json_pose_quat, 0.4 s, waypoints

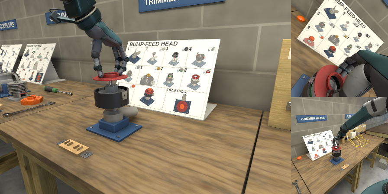R 591 150 181, -1 0 -100, 97 24 -1, 42, tips 15 17 124, 21 74 125, 4 75 125. Base. Camera 394 -363 263, 50 82 -29, 85 -53 -2
{"arm": {"position": [0.591, 0.150, 0.181], "rotation": [0.003, -0.616, -0.788, 0.002], "gripper": 0.042, "thumb": [0.015, 0.017, 0.124], "index": [0.021, 0.074, 0.125], "middle": [0.004, 0.075, 0.125]}, "base": [0.000, 0.000, 0.000]}

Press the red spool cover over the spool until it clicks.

{"arm": {"position": [0.591, 0.148, 0.179], "rotation": [0.004, -0.622, -0.783, -0.004], "gripper": 0.028, "thumb": [0.016, 0.033, 0.121], "index": [0.020, 0.063, 0.123], "middle": [0.004, 0.069, 0.123]}}
